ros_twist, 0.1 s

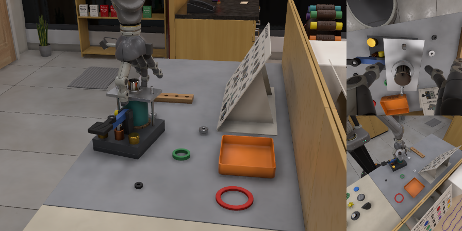R 533 282 152, 0 1 -100, 26 97 1, 110, tips 0 -67 176, 30 122 159, 0 66 178, -30 123 159. Base. Camera 812 -893 625, -12 90 -42, 99 13 -2

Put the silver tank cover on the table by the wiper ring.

twist: {linear: {x: 0.000, y: 0.000, z: 0.000}, angular: {x: 0.00, y: 0.00, z: 0.00}}
gripper: {position: 0.086}
thumb: {thumb_x: 0.000, thumb_y: 0.000, thumb_z: 0.000}
index: {index_x: 0.000, index_y: 0.000, index_z: 0.000}
middle: {middle_x: 0.000, middle_y: 0.000, middle_z: 0.000}
ring: {ring_x: 0.000, ring_y: 0.000, ring_z: 0.000}
cmd_vel: {linear: {x: 0.000, y: 0.000}, angular: {z: 0.00}}
